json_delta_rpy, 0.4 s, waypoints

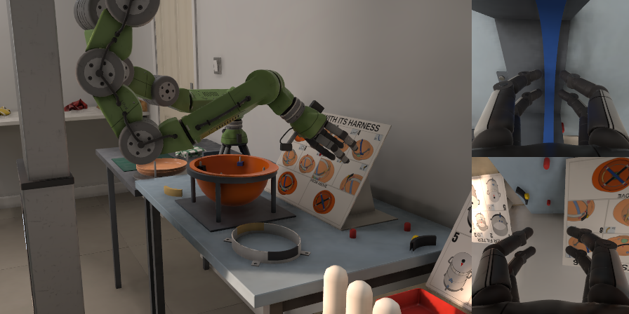R 547 -317 1037, 74 -19 -64, 16 98 -11, 53, tips 19 -34 147, 18 34 147, -18 34 146, -18 -34 147. L 550 321 854, -1 0 -100, 100 -1 -1, 26, tips 18 21 146, 18 -21 146, -18 -21 146, -18 21 147. Base. Camera -187 -1293 1293, 41 89 -22, 91 -42 -2

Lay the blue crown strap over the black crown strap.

{"right": {"position": {"x": -0.4, "y": -0.2, "z": 0.2}, "index": {"index_x": 0.0, "index_y": 0.3, "index_z": 0.1}, "middle": {"middle_x": 0.0, "middle_y": -0.1, "middle_z": 0.1}, "ring": {"ring_x": 0.0, "ring_y": 0.1, "ring_z": 0.1}}, "left": {"position": {"x": -0.2, "y": 0.0, "z": -5.6}, "rotation": {"roll": 0.0, "pitch": -0.3, "yaw": 0.0}, "index": {"index_x": 0.0, "index_y": 0.3, "index_z": -0.1}, "middle": {"middle_x": 0.0, "middle_y": 0.2, "middle_z": -0.1}, "ring": {"ring_x": 0.0, "ring_y": -0.8, "ring_z": -0.1}}, "base": {"forward": 0.0, "left": -0.1, "turn_left": 0.0}}
